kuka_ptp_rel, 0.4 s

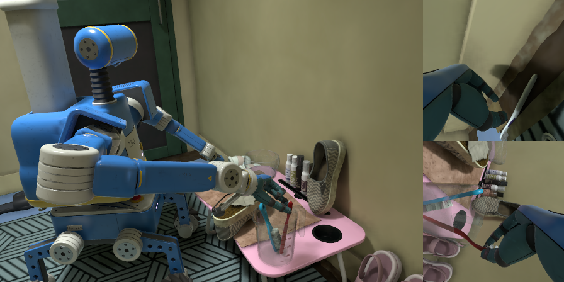R joints 65 100 -77 120 81 -11 -46, 586 -314 444, 75 -17 -64, 25 97 3, 2, tips 16 35 125, 17 58 126, 7 45 63. L joints 8 68 -47 63 17 -43 67, 377 717 63, -31 40 -87, -79 -62 0, 12, tips 15 -28 124, 15 -66 125, 6 -44 74. Torso joints 15. Base. Camera 428 -1040 918, -3 93 -36, 100 1 -7

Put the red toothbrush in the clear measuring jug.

R: PTP_REL {A1 -1.48, A2 -0.77, A3 0.21, A4 -0.31, A5 -4.05, A6 0.80, A7 3.16}
R: GRIP(0.6)
L: GRIP(12.1)
